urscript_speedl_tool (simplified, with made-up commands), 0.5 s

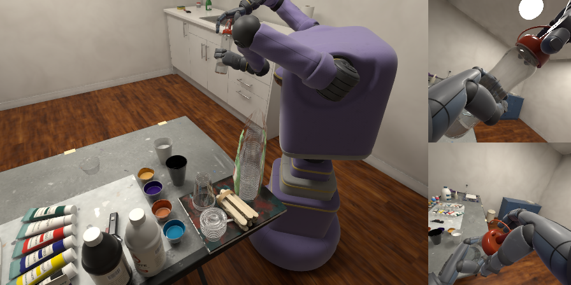R 62 247 1110, -20 87 -46, -98 -20 4, 76, tips 17 -6 106, 26 86 106, 7 86 106. L 19 340 1087, -66 23 72, 72 48 50, 0, tips 18 -29 100, 26 -41 101, 7 -41 101. Camera 1439, 0 61 80, 100 -1 0

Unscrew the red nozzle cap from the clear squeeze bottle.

right: speedl(in_tool([0.000, -0.002, 0.002, 0.01, -0.01, 1.75]), a=5)
right: rq_move(20)
right: set_thumb([0.000, 0.000, 0.000])
right: set_index([0.000, 0.000, 0.000])
right: set_middle([0.000, 0.000, 0.000])
left: speedl(in_tool([0.000, 0.000, 0.000, 0.00, 0.00, 0.00]), a=5)
left: rq_move(255)
left: set_thumb([0.000, 0.000, 0.000])
left: set_index([0.000, 0.000, 0.000])
left: set_middle([0.000, 0.000, 0.000])
